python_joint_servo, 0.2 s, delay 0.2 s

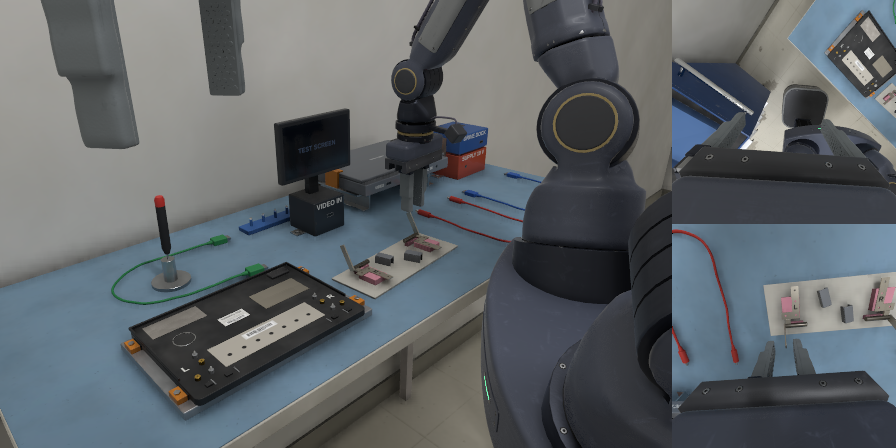R joints 18 15 -24 123 -17 31 5, 291 -413 77, 0 0 -100, 52 85 0, 26. L joints -8 0 5 89 -20 95 12, 366 254 391, 0 0 -100, 0 -100 0, 110. Torso joints 570. Base. Camera 230 501 435, 20 -89 -40, -98 -21 -2
right.servo_j([0.313, 0.270, -0.423, 2.139, -0.302, 0.543, 0.079])
right.gripper.move(0.026)
left.servo_j([-0.136, 0.001, 0.082, 1.559, -0.342, 1.656, 0.202])
left.gripper.move(0.110)
torso.move(0.570)
base.move(0.000, 0.000, 0.000)

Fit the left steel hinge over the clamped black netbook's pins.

right.servo_j([0.352, 0.352, -0.414, 2.144, -0.282, 0.452, 0.060])
